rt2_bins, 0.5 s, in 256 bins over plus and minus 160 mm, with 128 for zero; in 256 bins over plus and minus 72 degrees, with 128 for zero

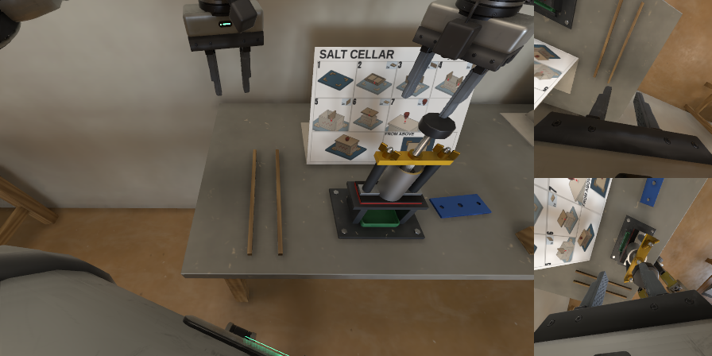R 509 -107 296, -1 0 -100, -56 -83 0, 56. L 458 221 281, -1 0 -100, -53 85 0, 40. Base. Head 20 52. Camera 111 26 508, 58 21 -79, 34 -94 0

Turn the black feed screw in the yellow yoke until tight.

0 99 146 126 128 128 128 124 128 128 128 128 128 128 162 128 128 128 128 128
